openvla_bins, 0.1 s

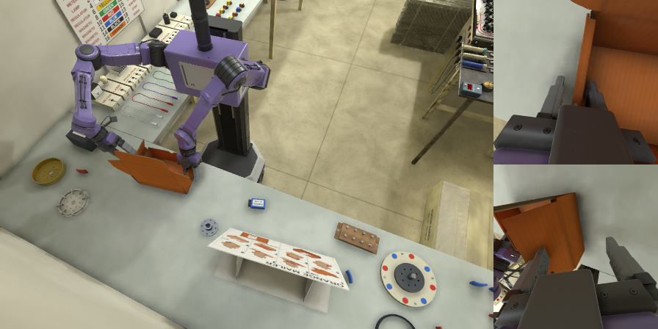R -522 -45 1209, 51 55 66, -82 9 56, 92. L -244 57 1242, 3 86 51, -95 -13 27, 36. Base. Camera 1105, -3 -52 -85

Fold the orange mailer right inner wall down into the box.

130 128 128 128 128 128 251 128 128 128 128 128 128 99 128 128 128
